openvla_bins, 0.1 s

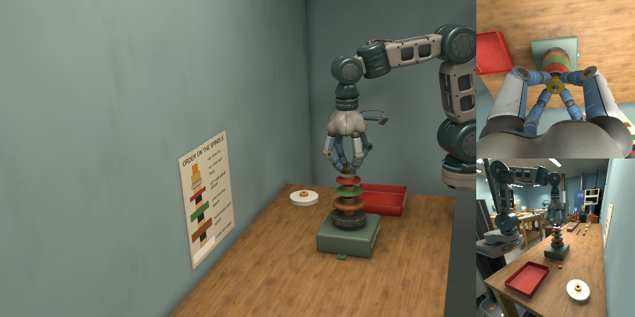R 303 16 1399, 9 94 32, -96 16 -22, 29, tips 0 -24 156, 24 0 156, 0 24 156, -24 0 156. Base. Camera 724, -8 -94 -32

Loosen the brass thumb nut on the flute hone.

129 127 128 124 87 113 23 128 128 128 128 128 128 128 128 128 128 128 128 128 128 128
